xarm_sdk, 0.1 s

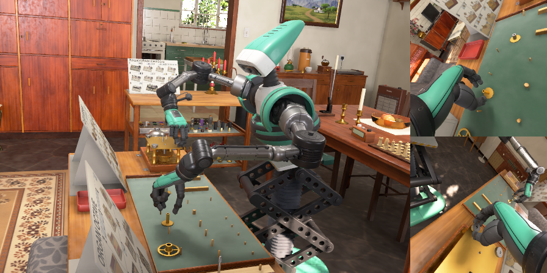R 466 28 117, 0 -1 -100, -43 90 -1, 17, tips 13 29 124, 24 61 126, 6 61 125, -10 40 58, -21 40 53. L 528 504 63, 0 0 -100, -81 58 0, 30, tips 15 -24 124, 24 -69 125, 6 -69 125, -10 -40 66, -22 -39 60. Base. Camera 603 1579 595, -15 -95 -27, -99 13 8
right.set_servo_cartesian([465.7, 28.0, 117.1, -179.6, -0.4, -154.4])
right.set_gripper_position(150)
right.move_thumb(13.2, 28.7, 123.9)
right.move_index(23.7, 60.8, 126.1)
right.move_middle(6.4, 60.5, 124.6)
right.move_ring(-9.6, 40.4, 58.2)
right.move_little(-21.3, 40.0, 52.9)
left.set_servo_cartesian([527.5, 504.2, 62.7, -180.0, -0.2, -125.5])
left.set_gripper_position(263)
left.move_thumb(14.6, -24.4, 124.2)
left.move_index(23.7, -69.1, 125.3)
left.move_middle(6.2, -69.0, 124.9)
left.move_ring(-9.6, -40.3, 66.1)
left.move_little(-21.7, -39.3, 59.5)
base.move(0.0, 0.0, 0.0)

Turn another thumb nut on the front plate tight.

right.set_servo_cartesian([465.0, 26.5, 116.6, -179.3, -0.1, -181.9])
right.set_gripper_position(18)
right.move_thumb(17.4, 45.4, 119.1)
right.move_index(21.6, 49.6, 122.5)
right.move_middle(6.1, 53.6, 121.7)
right.move_ring(-9.6, 41.2, 56.7)
right.move_little(-21.1, 40.5, 52.2)
left.set_servo_cartesian([527.6, 504.3, 63.0, -180.0, -0.1, -125.5])
left.set_gripper_position(265)
left.move_thumb(14.9, -24.7, 124.3)
left.move_index(23.2, -69.1, 125.5)
left.move_middle(6.2, -68.2, 124.7)
left.move_ring(-9.6, -40.3, 65.8)
left.move_little(-21.6, -39.3, 59.6)
